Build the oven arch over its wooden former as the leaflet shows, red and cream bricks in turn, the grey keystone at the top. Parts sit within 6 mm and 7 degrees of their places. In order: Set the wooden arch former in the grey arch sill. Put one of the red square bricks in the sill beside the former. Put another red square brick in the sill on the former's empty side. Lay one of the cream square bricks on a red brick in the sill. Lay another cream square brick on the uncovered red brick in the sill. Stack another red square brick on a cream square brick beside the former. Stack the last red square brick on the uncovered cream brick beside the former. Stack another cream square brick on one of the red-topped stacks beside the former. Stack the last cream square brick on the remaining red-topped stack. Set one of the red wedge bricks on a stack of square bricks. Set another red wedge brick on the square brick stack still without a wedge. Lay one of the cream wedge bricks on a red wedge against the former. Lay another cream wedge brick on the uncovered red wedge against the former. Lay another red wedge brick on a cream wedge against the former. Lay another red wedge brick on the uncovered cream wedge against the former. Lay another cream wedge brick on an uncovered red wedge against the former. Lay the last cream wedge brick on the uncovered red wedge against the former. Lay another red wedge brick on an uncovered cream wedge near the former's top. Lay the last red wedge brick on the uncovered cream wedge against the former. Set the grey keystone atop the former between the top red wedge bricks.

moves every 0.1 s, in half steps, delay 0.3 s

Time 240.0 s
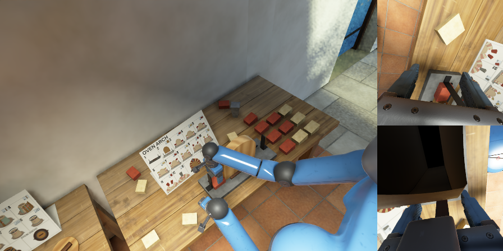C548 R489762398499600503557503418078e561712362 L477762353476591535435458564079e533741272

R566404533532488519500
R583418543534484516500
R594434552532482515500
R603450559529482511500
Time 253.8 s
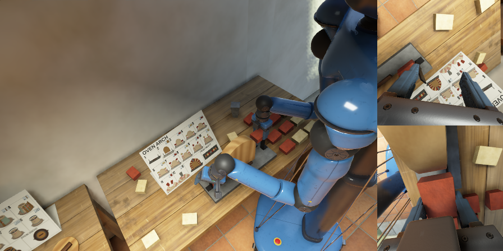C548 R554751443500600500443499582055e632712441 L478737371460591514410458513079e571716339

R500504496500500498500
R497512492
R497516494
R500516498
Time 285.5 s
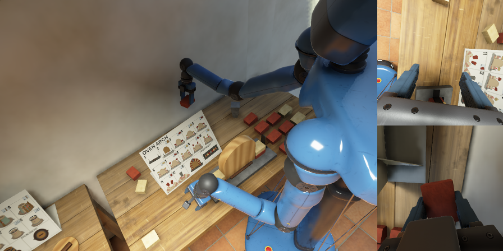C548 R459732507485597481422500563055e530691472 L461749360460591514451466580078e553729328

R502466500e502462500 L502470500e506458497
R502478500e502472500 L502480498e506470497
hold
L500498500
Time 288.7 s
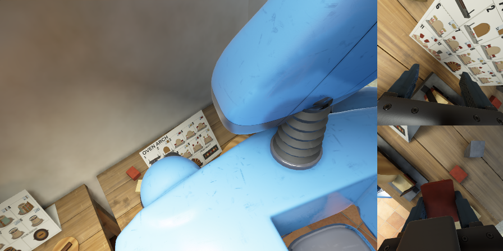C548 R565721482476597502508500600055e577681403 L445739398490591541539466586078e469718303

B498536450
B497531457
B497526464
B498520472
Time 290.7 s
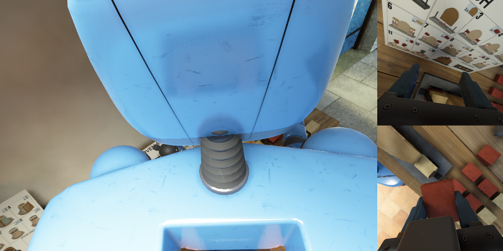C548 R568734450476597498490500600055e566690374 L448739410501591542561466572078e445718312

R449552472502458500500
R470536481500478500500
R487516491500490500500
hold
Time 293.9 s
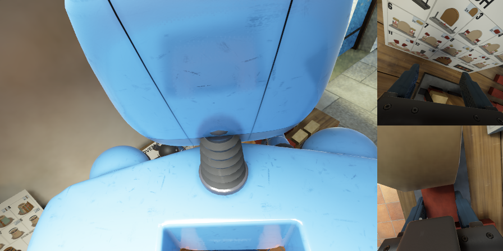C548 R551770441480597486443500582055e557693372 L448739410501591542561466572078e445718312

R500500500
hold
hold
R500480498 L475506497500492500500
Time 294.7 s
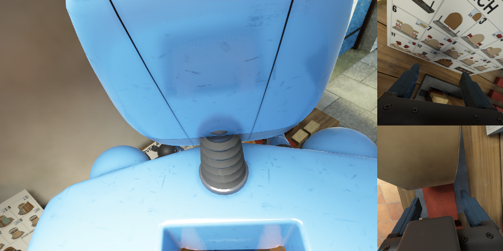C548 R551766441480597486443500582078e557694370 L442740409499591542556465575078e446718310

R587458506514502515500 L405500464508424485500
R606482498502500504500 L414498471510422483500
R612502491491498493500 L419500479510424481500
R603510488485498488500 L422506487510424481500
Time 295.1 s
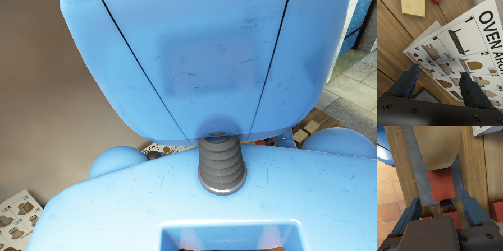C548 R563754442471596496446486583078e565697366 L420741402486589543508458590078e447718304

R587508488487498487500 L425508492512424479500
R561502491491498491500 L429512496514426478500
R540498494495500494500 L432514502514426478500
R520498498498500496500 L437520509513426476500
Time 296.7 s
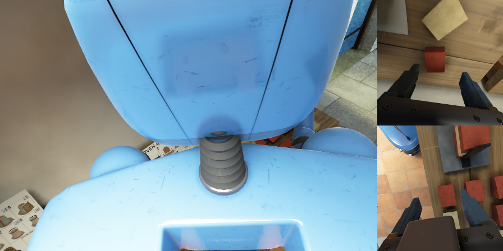C548 R591755439480597486443500582078e576687373 L368774422480596518425497434078e424709345

hold
hold
hold
L498514502502502500500
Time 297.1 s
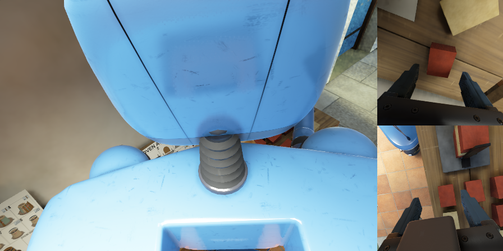C548 R591755439480597486443501582078e576687373 L366780427482597516433500426078e419704352

L496532504
L494542505500502500500
L494544505500502500500
L496538502
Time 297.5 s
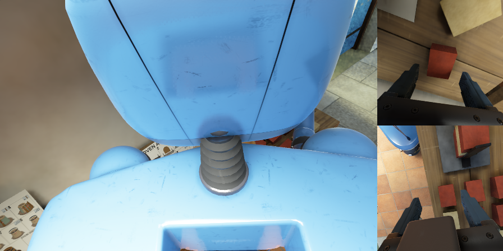C548 R591755439480597486443500582078e576687373 L366783427482597517432500426078e418704353

L498528500502500500465
L500516500
hold
L500500500
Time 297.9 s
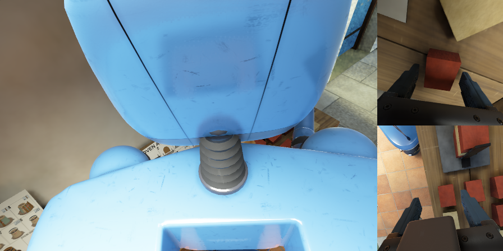C548 R591755440480597486443501582078e576687373 L365792428483597517432501427078e415699358

hold
hold
hold
hold
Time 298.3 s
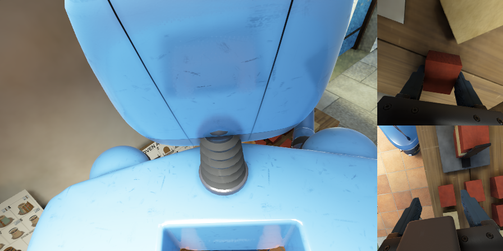C548 R591755439480597486443500582078e576687373 L365793428483597517432501427055e415699358

L500478500
L500454498
L503440492500502502500
L511436477500506502500
L522434459500510502500
L530432444500514504500
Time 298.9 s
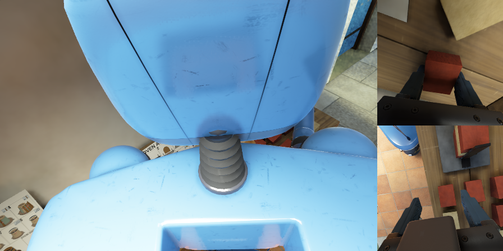C548 R590755440480597485443501582078e576687373 L365787427483597517432501427055e418703353

L537428431500520504500
L544422423498524504500
L551422420496528504500
L557426419496534504500
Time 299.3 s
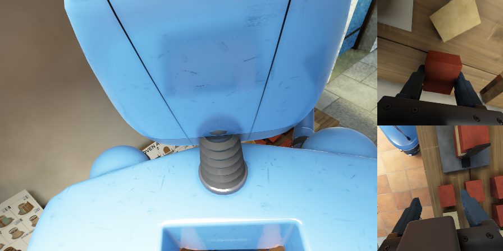C548 R591755439480597486443501582078e576687373 L371772418482596519425499434055e428712338

L568430422494542505500
L578436427494548505500
L594448437492552503500
L607458448492558501500
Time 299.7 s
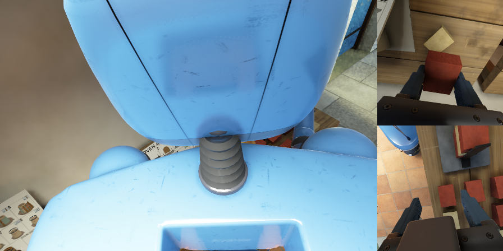C548 R591755439480597486443501582078e576687373 L383755400483596522412495453055e439717322

L617470463492560501500
L622484476494562499500
L628494490494560497500
L629500502496556496500
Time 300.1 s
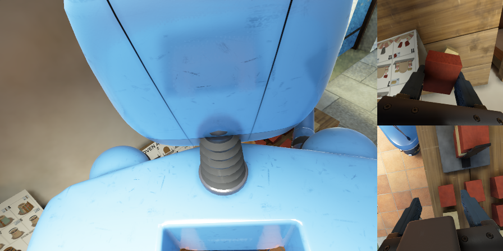C548 R591755439480597486443501582078e576687373 L405744387490597522401492493055e447718308

L628504510497552494500
L629508516497550494500
L629510522497546494500
L628512526499544492500
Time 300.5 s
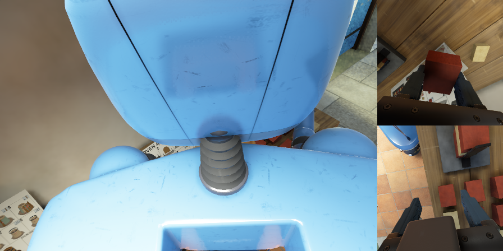C548 R591755439480597486443501582078e576687373 L432743386500598520407493535055e447718302

L626512528501540492500
L626512530501536492500
L620512531501532492500
L608510528501528494500
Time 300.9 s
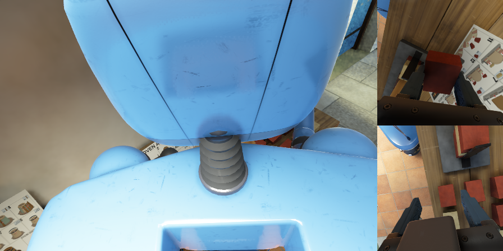C548 R591755439480597486443501582078e576687373 L460746391511598517424497565055e445718309

L585508523501522494500
L558506518502514496500
L533504510502506496500
hold
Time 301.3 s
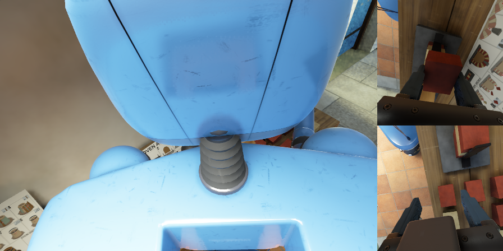C548 R591755439480597486443501582078e576687373 L484749397518597514440499580055e448718319

hold
L500500500
L502504502
L504510504
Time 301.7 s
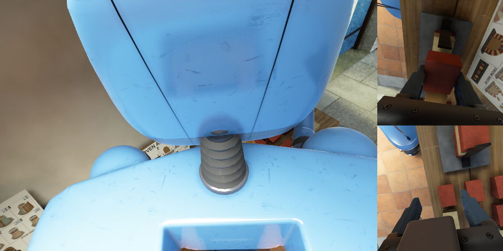C548 R591755439480597486443501582078e576687373 L490750399521597514444500583055e449717321

L504512504
L502514502
L500518500
L500522500
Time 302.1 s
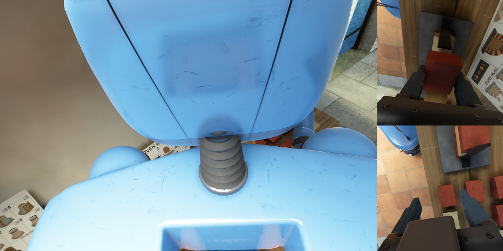C548 R591755439480597486443500582078e576687373 L491752400521597514444500583055e449717321

L500530500
L500540498
L500546498
L500546498
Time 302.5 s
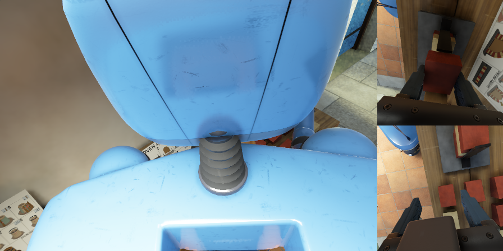C548 R591755439480597486443500582078e576687373 L491756400521597514444500583055e449718320

L500536498
L498524500
L498512500
L500506498500500500523
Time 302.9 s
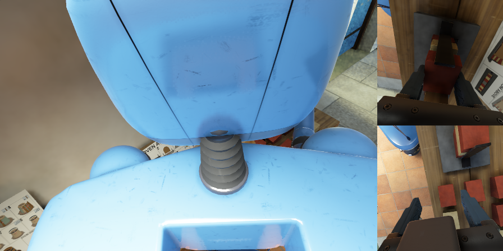C548 R591755439480597486443500582078e576687373 L491767400521597514444500583055e448718318

hold
hold
hold
L500500500
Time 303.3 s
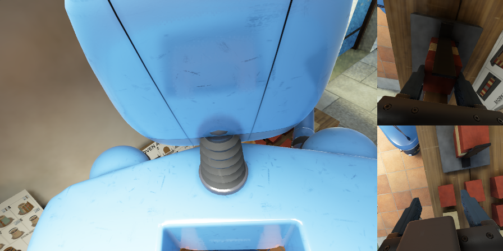C548 R591755439480597486443500582078e576687373 L491769400521597514444500583055e448718318

hold
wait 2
L500478500
L498454500
L488434497500498500500
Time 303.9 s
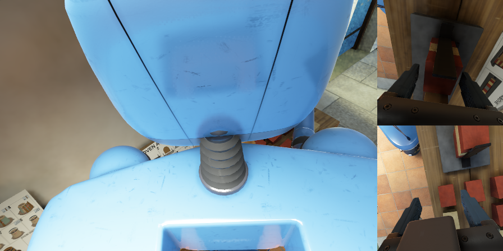C548 R591755439480597486443500582078e576687373 L491770400521597514444500583078e448718318

L469424495500496502500
L439426493498490504500
L410434488498482504500
L392448484498478504500
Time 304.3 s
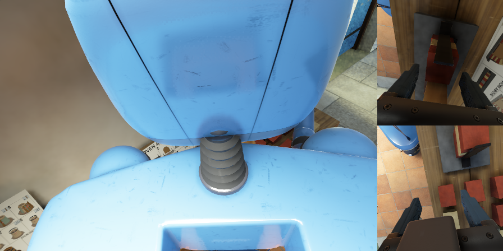C548 R591755439480597486443500582078e576687373 L489758400521597514443500582078e448718318

L383462483498476504500
L377476482498476504500
L375488484498474504500
L375500484498472504500
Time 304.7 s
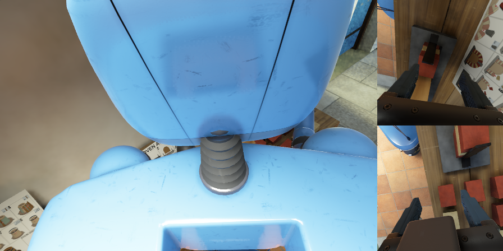C548 R591755439480597486443500582078e576687373 L469745397516597516433499574078e446718313

L374510486500470504500
L374520490500470504500
L377530494500470504500
L379540499500470502500
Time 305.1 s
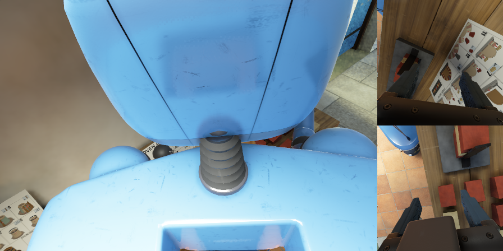C548 R591755439480597486443500582078e576687373 L442743393511598518419498559078e446718309

L382548503502470502500
L388558511502472502500
L393566518502472500500
L402574527502472498500
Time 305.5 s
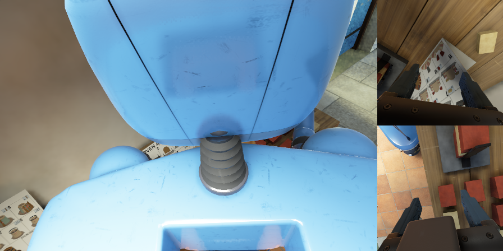C548 R591755439480597486443500582078e576687373 L415750392506598521408498539078e445718312

L411578532502474498500
L425576535502478500500
L442568535502480500500
L461552529500486500500
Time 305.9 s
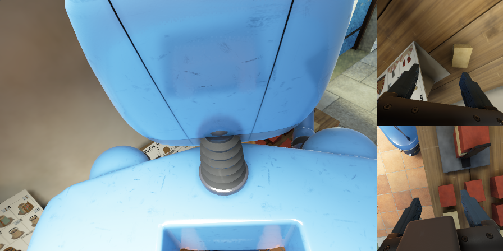C548 R591755439480597486443500582078e576687373 L393765396504597523402499520078e438717321

L478536519500492500500
L491518509
hold
hold
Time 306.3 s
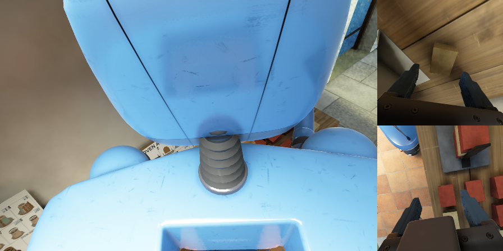C548 R591755439480597486443501582078e576687373 L382778403502597524400500508078e432716328

L502516502500502500500
L502532502500504500500
L502542504502504500500
L502544504502504500500
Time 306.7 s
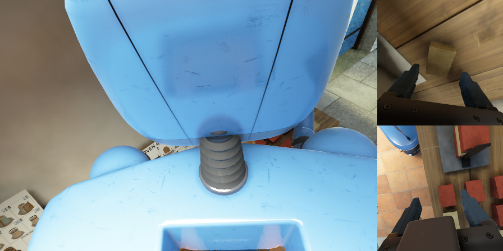C548 R591755439480597486443500582078e576687373 L381780403502597524400500507078e431715328

L502538502
L502528502500500500465
L500516500
L500508500
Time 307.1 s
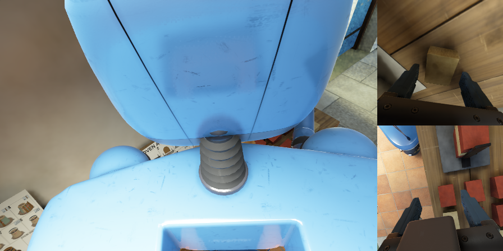C548 R591755439480597486443501582078e576687373 L382790404503597524401500510078e430715330

L500502500
hold
hold
hold
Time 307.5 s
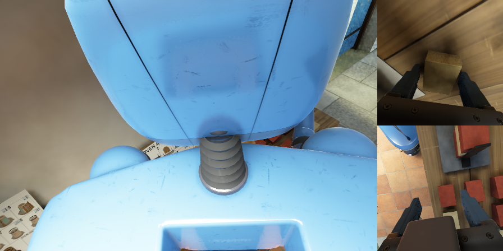C548 R591755439480597486443500582078e576687373 L382793404503597524400500510058e430715331

hold
L500476500
L500454498
L505442487498504502500
L511436473497508506500
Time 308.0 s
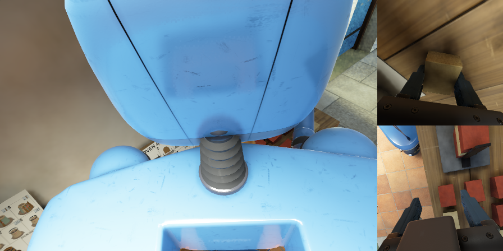C548 R591755439480597486443501582078e576687373 L382793404503597524400500510055e430715330

L525426455495516511500
L543420439493526513500
L559420433491532513500
L573424437491534511500
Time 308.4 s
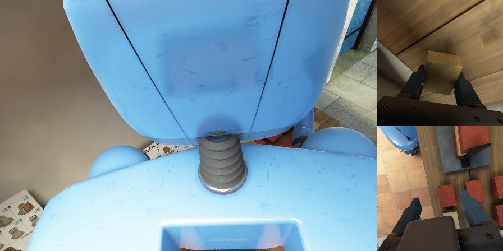C548 R591755440480597486443501582078e576687373 L384779400500597523401497514055e436717324

L589432450491536509500
L601440465491536505500
L610450478492536501500
L617460489494534499500
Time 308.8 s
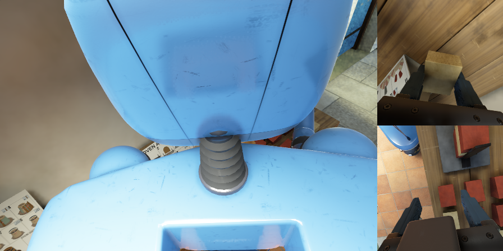C548 R591755439480597486443501582078e576687373 L398762387496598517408489538055e446718310

L623470500496530496500
L626476508497526494500
L625482516499524490500
L625488522501522490500
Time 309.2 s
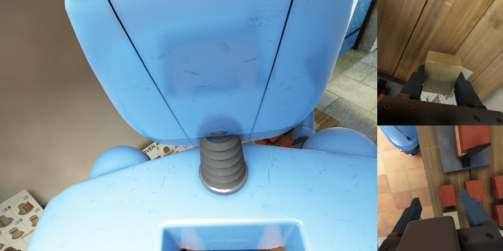C548 R591755439480597486443501582078e576687373 L423752383498599513421490560055e448718303

L626492528501520488500
L626494530503518488500
L627496534503516488500
L625500534503514488500
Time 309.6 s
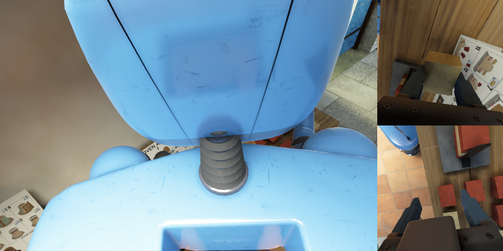C548 R591755439480597486443501582078e576687373 L450749387505599512432494573055e445718306

L612502532503512488500
L598504527503510488500
L573504522503506492500
L548502515503504494500
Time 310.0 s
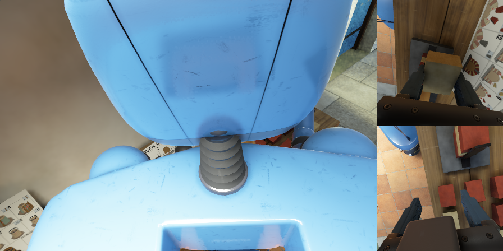C548 R591755439480597486443501582078e576687373 L476749395514598513440498580055e447718316

L523500507
hold
hold
L504504502
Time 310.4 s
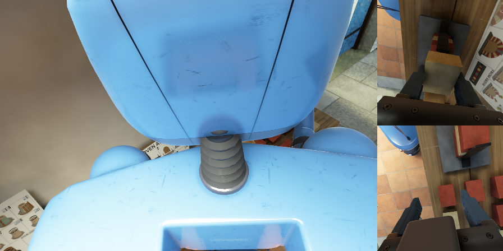C548 R591755440480597486443501582078e576687373 L490750399520597514444500583055e449718321

L506512503
L504514504
L502514502
L500516500
